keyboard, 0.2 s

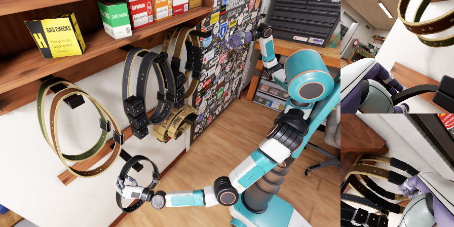R 330 389 1012, -65 12 -75, -70 27 66, 93, tips 15 -10 122, 21 103 119, 4 105 123, -13 105 119, -28 101 98. L -282 857 459, -62 15 77, 75 41 52, 23, tips 15 -28 122, 20 -66 123, 4 -66 123, -12 -66 119, -28 -68 108. Camera 1702, -3 67 74, 100 4 0

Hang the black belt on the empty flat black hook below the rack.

R> a1 L> d10 s10 z13 thumb 0 6 0 index 0 -7 0 middle 0 -7 0 ring 0 -7 0 little 0 -5 0
